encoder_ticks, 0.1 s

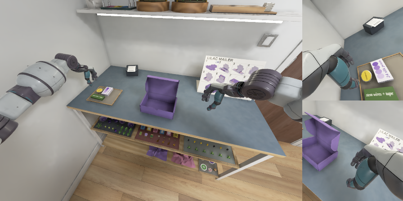R joints 85 79 -69 127 58 -57 60, 618 -315 1007, 1 20 -98, 100 -3 0, 50, tips 21 23 153, 30 93 155, 6 93 155. L joints 83 47 -51 64 60 -58 9, 929 473 937, 0 0 -100, -100 3 0, 57, tips 21 -19 154, 30 -97 155, 5 -97 155. Torso joints 481. Base. Head 0 45. Camera 196 0 1447, 71 0 -71, 0 -100 0
3017,2950,1262,3494,2706,1401,2734,50,21,23,153,30,93,155,6,93,155,2995,2580,1465,2781,2725,1384,2151,57,21,-19,154,30,-97,155,5,-97,155,481,0,0,2048,2049,2559

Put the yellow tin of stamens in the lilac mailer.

3017,2949,1261,3493,2706,1401,2734,51,21,23,153,30,93,155,6,92,155,2974,2569,1456,2784,2708,1406,2172,57,21,-19,154,30,-97,155,5,-97,155,481,0,0,2048,2048,2559
